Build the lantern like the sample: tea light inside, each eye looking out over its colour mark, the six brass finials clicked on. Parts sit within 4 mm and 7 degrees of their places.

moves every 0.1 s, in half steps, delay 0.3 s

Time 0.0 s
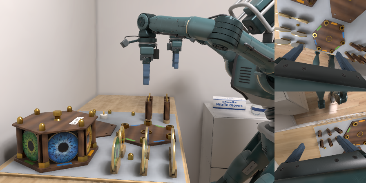C510 R548528595500600499495499400110e597486652 L508535499500600501507499600110e563492449

hold
B501502500
B504507501
B508515502
B512522503
B515528503
B517532503
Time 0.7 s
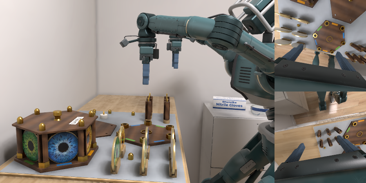C510 R547528594499600499495499400110e596486651 L507535497500600500507500600110e562492448

B518534503
B518533504
B518532504
B516529504
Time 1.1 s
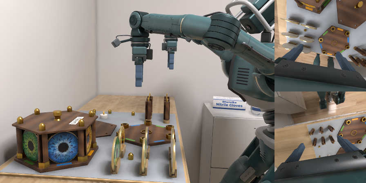C510 R538528579500600499496499400110e586486636 L499535482500600501506499600110e554492433

B513524503
B510518502
B506511501
hold
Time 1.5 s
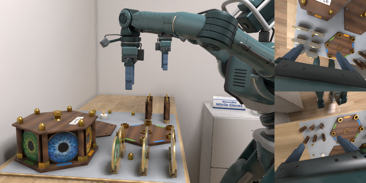C510 R530528565500600500497500400110e577486624 L492535468501600501504499600110e548492420

hold
hold
hold
hold
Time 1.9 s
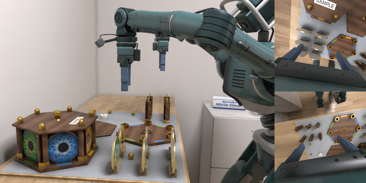C510 R528528563500600500497500400110e575486621 L491535465500600501504499600110e546492417

R487510505499514497460 L511504492
R471524510498532495460 L525508481
R450540516495556491460 L541514464
R434552522494572488464 L558518453
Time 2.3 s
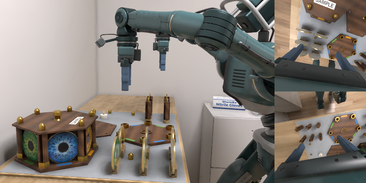C510 R528528563500600499496499400109e575486621 L491535465500600501504499600110e546492417

R428558525495580487500e468516484 L568520446
R426560524494582488500e468514483 L572522443
R424560524491584491500e469520485 L575524441
R423560523488584492500e470528488 L573524440
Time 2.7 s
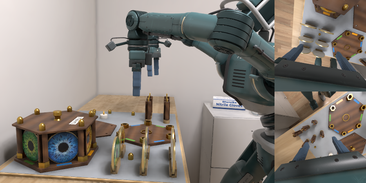C510 R516538566506600495454498411074e571489619 L501538457500600500504500600110e552494407

R420560524487584494500e472532489 L570524443
R418560523487584496500e472534489 L565522447
R418560523487584498500e475532488 L550516460
R420558524487582500500 L532508475
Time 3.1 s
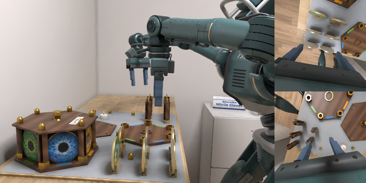C510 R500550571507598483411499454060e564494616 L517543445500600501504500600110e565499391

R417558525488582503500 L514504489
R415558526486584506500
R414558527487582509500
R418556527489580510500
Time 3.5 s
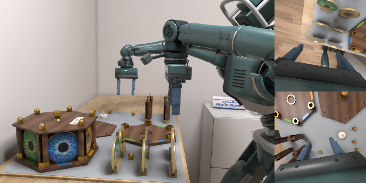C510 R482563576495596472401499514060e558501613 L526546437500600501504499600110e575504383

R434544522490562506500
R453530515493544505500
R477514507496524503500
R493504501499508502500
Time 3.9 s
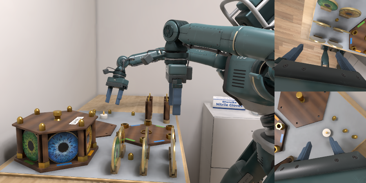C510 R465575582474592472426499567060e553509610 L526547437500600500504500600110e576504383

hold
hold
R495514497
R487528494
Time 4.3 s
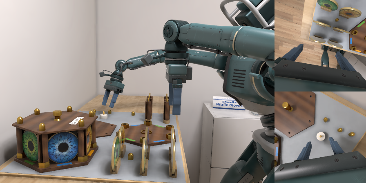C510 R461578583468591474437500577060e551512608 L526547437500600500504500600110e576504383

R483542490
R482544487501500503500
R486542489
R488532492
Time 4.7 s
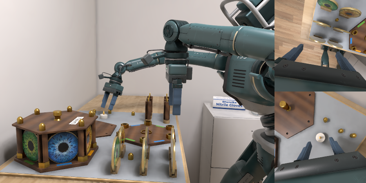C510 R458583582468591474436500577060e549515605 L526547437500600500504500600110e576504383

R494520495
hold
R500500500
R500500500500500500474
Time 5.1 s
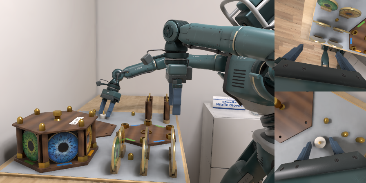C510 R456590580468591474436499577060e546520601 L526547437500600500504500600110e576504383

hold
R500500500
hold
hold
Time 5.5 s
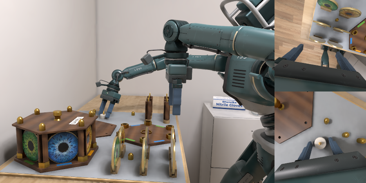C510 R456590580467591474436499577051e546520601 L526547437500600500504500600110e576504383

hold
hold
R500500500500500500497
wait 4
R501482498e500484500
R506464492500498500500e507470508
R525458470500494500500e515456520
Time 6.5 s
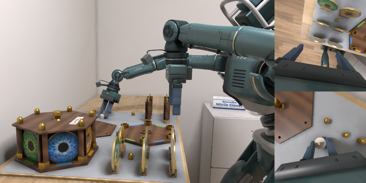C510 R456590580467591474436499577036e546520601 L526547437500600500504500600110e576504383

R547466445500490500500e522450528
R561480423500488500500e525454527
R568490413500488500500e522468524
R571496412500486500500
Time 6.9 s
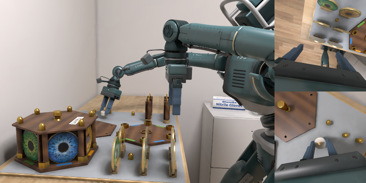C510 R458584577468591473435499576036e548515603 L526546437500600500504500600110e575504383

R573496408498486499500
R573496408499486497500e507484503
R573496408501486498500
R571496412500486500500
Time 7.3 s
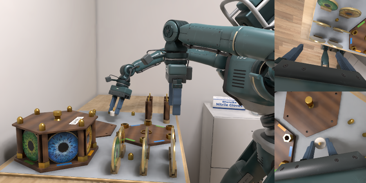C510 R472581560470591471428499570036e553507608 L526547437500600500504500600110e576504383

R572494410498486499500
R572496410498486499500
R569496411500486500500
R568498415500486500500
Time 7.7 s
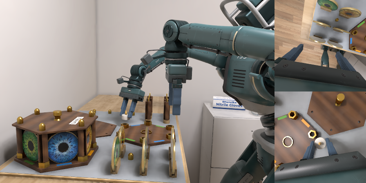C510 R490580539474591468421499561036e553501606 L526547437500600500504500600110e576504383

R561502423500486500500
R542518449e484492464
R518530477e487502476
R505524494499500497500e492506489
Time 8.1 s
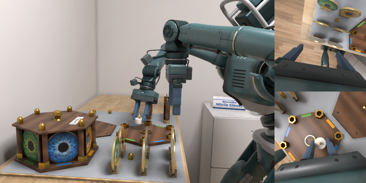C510 R505580520477591465415499553036e549496598 L526547437500600500504500600110e576504383

hold
hold
hold
R499504502
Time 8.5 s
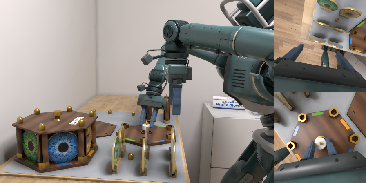C510 R509584516479591465414500551036e548496594 L526547437500600500504500600110e576504383

R499508502
R498510499
R498508499
R500506500
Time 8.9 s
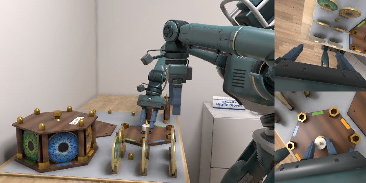C510 R509585516479591465414500551036e548496594 L526547437500600500504500600110e576504383

hold
R502502501
R500502500e499512506
R500504500e499518511
